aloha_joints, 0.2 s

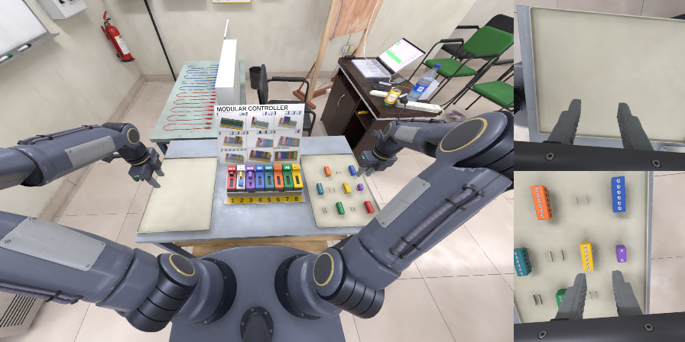R joints 22 27 -11 88 -14 56 -25, 437 -467 138, 0 0 -100, 0 -100 0, 30. L joints 47 19 37 103 -35 62 -84, 412 358 181, 0 0 -100, 100 0 0, 42. Torso joints 526. Base. Head -2 54. Camera 45 -3 729, 58 -2 -81, -4 -100 0
[0.816, 0.331, 0.652, 1.802, -0.619, 1.084, -1.474, 0.39, 0.392, 0.474, -0.197, 1.533, -0.246, 0.969, -0.433, 0.27, 0.526, 0.000, 0.000, 0.000, -0.039, 0.949]

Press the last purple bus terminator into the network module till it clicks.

[0.816, 0.331, 0.651, 1.802, -0.620, 1.084, -1.473, 0.39, 0.496, 0.572, -0.196, 1.473, -0.217, 0.901, -0.528, 0.27, 0.526, 0.000, 0.000, 0.000, -0.038, 0.949]
